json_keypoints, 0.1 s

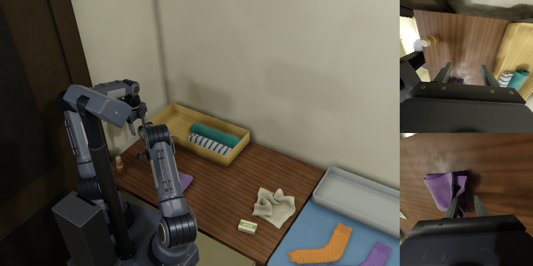R 400 151 43, -1 -32 -95, 0 95 -32, 36. L 457 334 186, 0 -5 -100, 100 0 0, 70. Base. Camera -607 -828 1376, 62 47 -63, 57 -82 -5
{"right": {"points": [400.6, 189.5, 157.1, 399.8, 124.4, 52.4, 400.0, 177.6, 34.4]}, "left": {"points": [456.9, 340.9, 306.3, 501.6, 334.4, 186.4, 412.1, 334.6, 186.4]}, "base": [0.0, 0.0, 0.000]}

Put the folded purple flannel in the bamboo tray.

{"right": {"points": [400.6, 192.7, 162.2, 399.7, 135.8, 52.8, 399.9, 190.2, 39.0]}}
